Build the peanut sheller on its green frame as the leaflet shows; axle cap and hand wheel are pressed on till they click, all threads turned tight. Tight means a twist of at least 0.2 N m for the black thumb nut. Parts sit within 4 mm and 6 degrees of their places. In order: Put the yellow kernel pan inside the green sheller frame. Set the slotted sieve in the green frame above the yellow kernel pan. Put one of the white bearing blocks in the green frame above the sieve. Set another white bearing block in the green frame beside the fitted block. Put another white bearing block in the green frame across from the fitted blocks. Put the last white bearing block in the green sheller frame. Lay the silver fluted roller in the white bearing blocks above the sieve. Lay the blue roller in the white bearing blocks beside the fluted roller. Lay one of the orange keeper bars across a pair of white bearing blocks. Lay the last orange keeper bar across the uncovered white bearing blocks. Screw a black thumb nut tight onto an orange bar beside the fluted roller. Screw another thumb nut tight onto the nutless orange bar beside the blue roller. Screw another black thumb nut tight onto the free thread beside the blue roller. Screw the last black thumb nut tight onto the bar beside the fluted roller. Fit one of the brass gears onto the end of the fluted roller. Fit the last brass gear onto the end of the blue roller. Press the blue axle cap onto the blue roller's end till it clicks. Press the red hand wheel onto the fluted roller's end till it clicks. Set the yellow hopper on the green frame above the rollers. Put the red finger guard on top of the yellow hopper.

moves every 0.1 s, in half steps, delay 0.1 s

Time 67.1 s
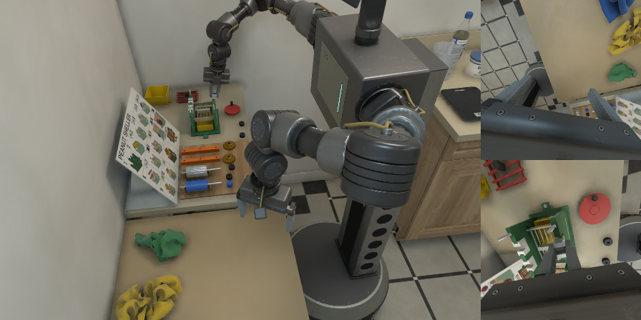C544 R456733595480598498598521508018e513638630 L503687388500600500409500541110e542596345

R496510500503500482500
R497516499502500476500
R499522498502500476500
R500524500501500483500
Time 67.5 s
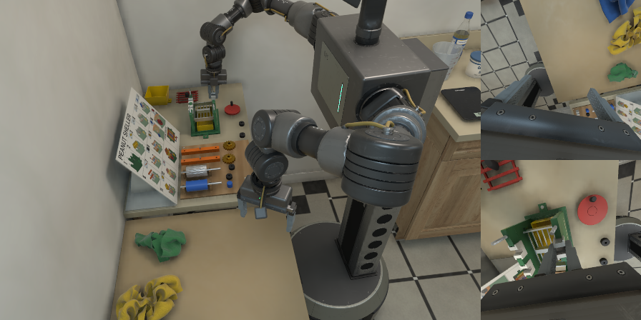C544 R455735594491600499599509509018e506638625 L503687388499600500409500541110e542596345

R501520502501500490500
R503512501501500495500
R502504499
hold
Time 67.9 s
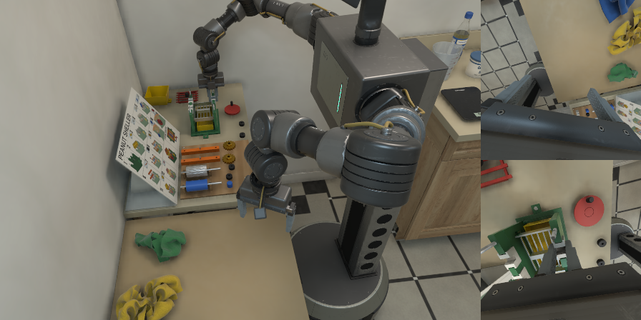C544 R455739594500600500600500509018e501639621 L503687388500600500409500541110e542596345

hold
R500502500500500500511
hold
hold
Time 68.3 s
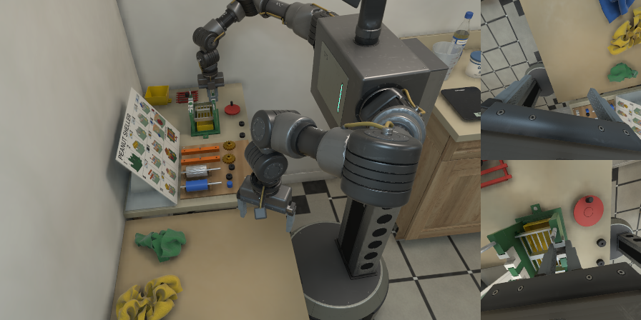C544 R455739594500600501600500509025e500639621 L503687388500600500409500541110e542596345

hold
hold
hold
R501474502e506480506
R501444502
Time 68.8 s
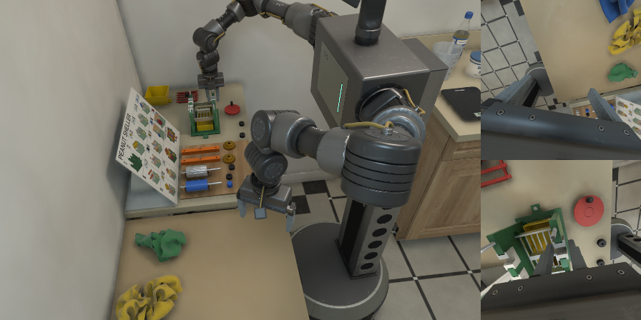C544 R455739594500600501600500509029e500639621 L503687388500600500409500541110e543596345

R500410500
R504396491
R514406457
R526434419e489466486
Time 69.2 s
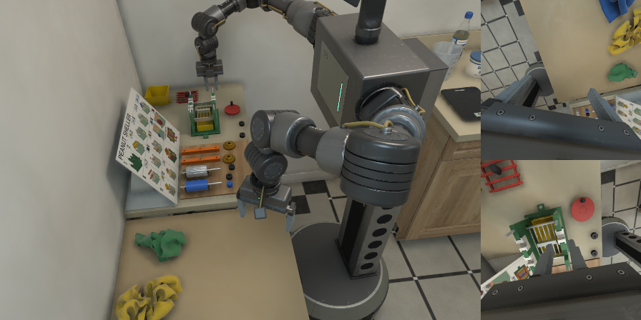C544 R456721593500600501600500509029e504632623 L503687388500600500409500541110e542596345

R535464391e471470471
R540482379
R541494373499500498500
R543498370
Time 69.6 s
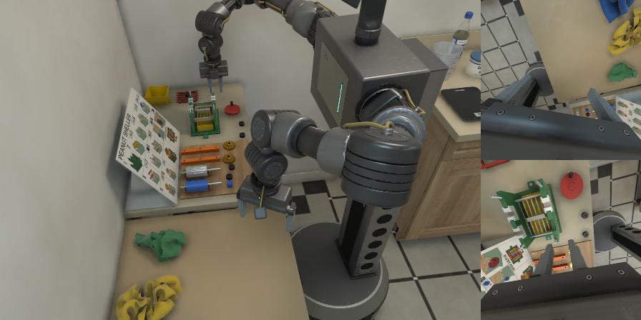C544 R463714572500600501600500509029e499626618 L503687388500600500409500541110e543596345

R543500372e436472419
R545500371e434464404
R541500373e437472398
R543500370e438486388
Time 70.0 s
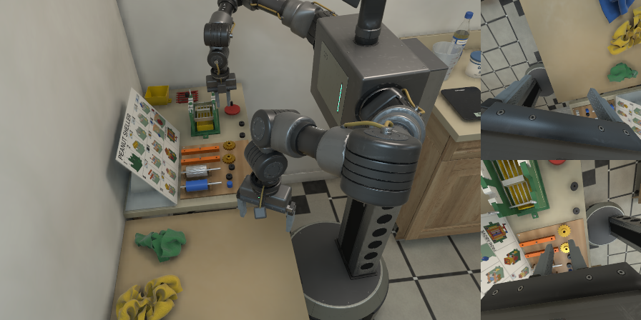C544 R471714547500600501600500509029e486621602 L503687388500600500409500541110e542596345

R541500373e444492382
R542500375e451494374
R543500377e460494370
R544500374e469498365
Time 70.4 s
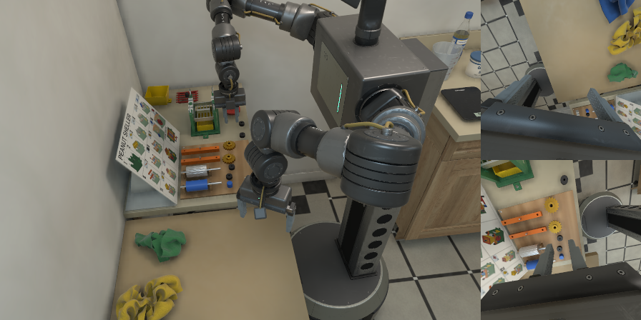C544 R478714524500600501600500509029e475619578 L503687388500600500409500541110e543596345

R542506375e478504364
R541518378e484516368
R536546392e489542379
R529574411e494564392
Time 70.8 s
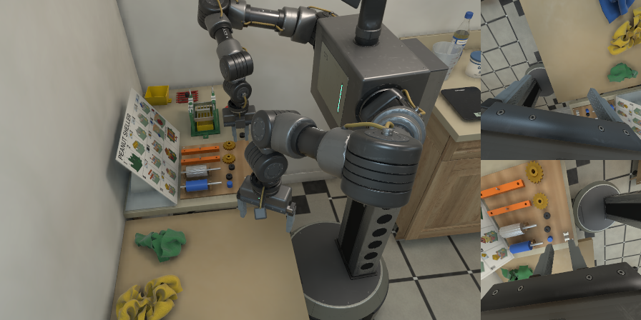C544 R488717496500600501600500509029e470619550 L503687388500600500409500541110e543596345

R518602448e496586426
R507612480498498501500e493600472
R502608499e496604493 Le500500500
R498590504
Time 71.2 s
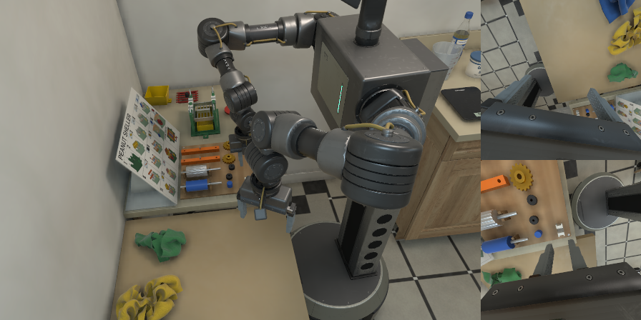C544 R491734486500600501600500509029e468635534 L503687387500600500409500541110e543597345

R499570503
R501550502
R501526502
hold
